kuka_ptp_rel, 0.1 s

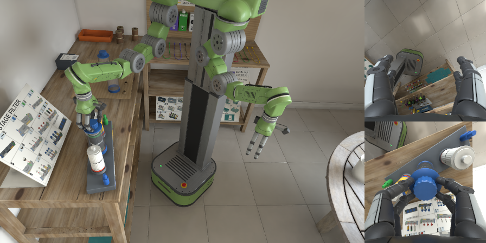R joints -12 34 40 36 56 -143 40, 633 -75 224, 0 0 -100, 88 47 0, 43, tips 19 -29 146, 18 29 147, -18 30 146, -18 -30 146. L joints 73 -43 96 65 105 165 -137, 180 511 221, 0 0 -100, 98 20 0, 126, tips 18 74 147, 18 -74 147, -18 -74 147, -18 74 147. Torso joints 830. Base. Camera 947 687 965, -57 -46 -68, -68 73 8

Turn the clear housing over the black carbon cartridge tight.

R: PTP_REL {A1 0.02, A2 0.49, A3 -1.59, A4 1.65, A5 0.67, A6 -1.03, A7 -10.98}
R: GRIP(43.2)
